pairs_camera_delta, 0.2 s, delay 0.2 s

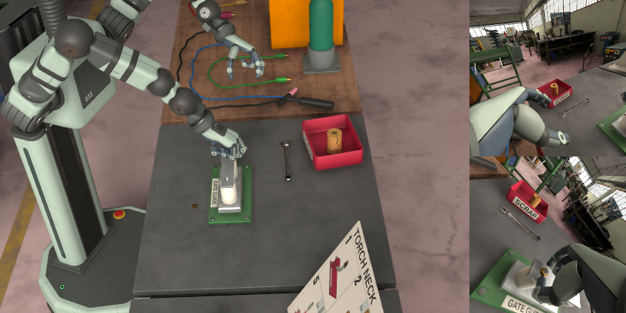R -16 2 1784, 8 76 65, 96 11 -24, 14, tips 14 21 91, 14 58 92, 6 36 62, -9 34 56. L 27 -223 1892, 2 100 2, -100 2 10, 60, tips 13 -3 104, 20 -75 106, 5 -76 106, -9 -34 55. Base. Camera 1247, -8 -76 -65

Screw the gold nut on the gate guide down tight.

R: position x=+1 y=-1 z=+0 rotation rx=-1.1 ry=-13.5 rz=-11.7 grip=+1 thumb thumb_x=+0 thumb_y=+0 thumb_z=+0 index index_x=+1 index_y=+0 index_z=+0 middle middle_x=+0 middle_y=+1 middle_z=-1 ring ring_x=+0 ring_y=+0 ring_z=+0 | L: position x=+0 y=+0 z=+0 rotation rx=+0.1 ry=+0.0 rz=+0.0 grip=+1 thumb thumb_x=+0 thumb_y=+0 thumb_z=+0 index index_x=+0 index_y=+0 index_z=+0 middle middle_x=+0 middle_y=+0 middle_z=+0 ring ring_x=+0 ring_y=+0 ring_z=+0 | base forward=+0 left=+0 turn_left=+0.0
